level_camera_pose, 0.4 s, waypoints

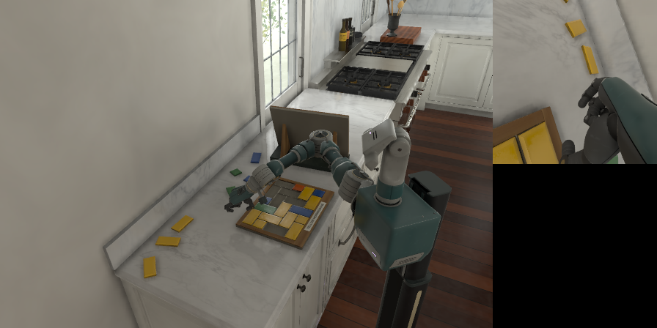R -94 1043 1210, -3 97 24, -99 0 -12, 33, tips 15 13 110, 15 80 110, 6 44 74, -10 41 66, -21 39 59. Base. Camera 1110, -4 55 83, 100 6 0
R476761552497597524401500488033t500500500i500500500m500500500r500500500l500500500 B500500500

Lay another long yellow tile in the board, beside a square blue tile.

R439760555503600509404500529033i500500501l501499499
